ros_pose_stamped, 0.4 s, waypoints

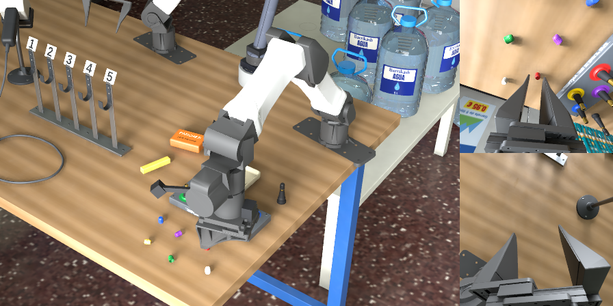R 240 -323 983, 50 21 -84, 70 -67 25, 75. L 516 364 886, 0 -1 -100, -90 -45 0, 24. Camera 1230 1158 1887, -56 -57 -60, -72 70 1
right_pose: {position: {x: 0.2401, y: -0.3233, z: 0.9834}, orientation: {x: 0.868, y: 0.407, z: 0.283, w: 0.010}}
right_gripper: {position: 0.0750}
left_pose: {position: {x: 0.5157, y: 0.3640, z: 0.8863}, orientation: {x: 0.850, y: -0.527, z: 0.002, w: 0.002}}
left_gripper: {position: 0.0240}

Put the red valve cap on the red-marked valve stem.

left_pose: {position: {x: 0.5162, y: 0.3640, z: 0.8794}, orientation: {x: 0.850, y: -0.527, z: 0.002, w: 0.002}}
left_gripper: {position: 0.0241}
